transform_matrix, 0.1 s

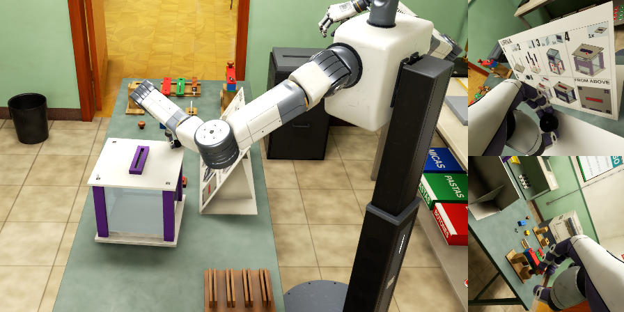R 429 -380 424, 42 -10 -90, 52 84 15, 22, tips 15 28 124, 24 65 125, 6 66 125, -10 41 66, -21 39 59. L 472 374 239, 0 0 -100, 0 100 0, 22, tips 16 -27 124, 24 -64 125, 6 -64 125, -10 -41 57, -22 -41 52. Base. Camera -586 1364 1134, 54 -64 -54, -75 -66 5
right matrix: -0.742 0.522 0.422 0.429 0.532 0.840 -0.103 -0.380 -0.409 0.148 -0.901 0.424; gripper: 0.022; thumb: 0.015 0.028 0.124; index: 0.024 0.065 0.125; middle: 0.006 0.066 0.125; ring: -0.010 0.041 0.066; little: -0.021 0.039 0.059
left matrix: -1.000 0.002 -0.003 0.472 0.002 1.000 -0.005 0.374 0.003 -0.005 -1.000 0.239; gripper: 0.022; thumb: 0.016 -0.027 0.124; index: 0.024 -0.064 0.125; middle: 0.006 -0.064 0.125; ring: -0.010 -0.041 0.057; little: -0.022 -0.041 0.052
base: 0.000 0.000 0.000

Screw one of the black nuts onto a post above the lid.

right matrix: -0.742 0.521 0.422 0.429 0.532 0.840 -0.102 -0.380 -0.408 0.149 -0.901 0.424; thumb: 0.015 0.027 0.125; ring: -0.010 0.041 0.065
left matrix: -0.894 0.448 -0.004 0.471 0.448 0.894 -0.003 0.373 0.003 -0.005 -1.000 0.239; gripper: 0.007; thumb: 0.017 -0.048 0.117; index: 0.023 -0.054 0.122; middle: 0.005 -0.054 0.121; ring: -0.011 -0.043 0.056; little: -0.022 -0.042 0.051
